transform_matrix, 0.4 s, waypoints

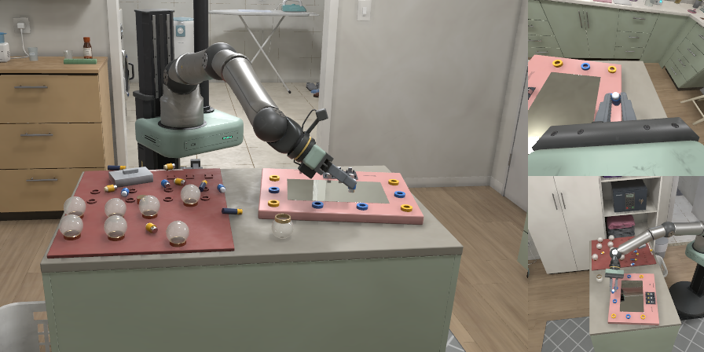R 860 -59 93, 57 60 -56, 79 -58 19, 16. Base. Camera 1679 -989 563, -72 60 -35, 63 78 3
matrix: 0.209 0.795 0.570 0.860 0.555 -0.576 0.600 -0.059 0.805 0.191 -0.562 0.093; gripper: 0.016
base: 0.000 0.000 0.000

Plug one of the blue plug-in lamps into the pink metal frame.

matrix: 0.322 0.763 0.561 0.869 0.375 -0.647 0.664 -0.030 0.869 -0.003 -0.494 0.069; gripper: 0.000
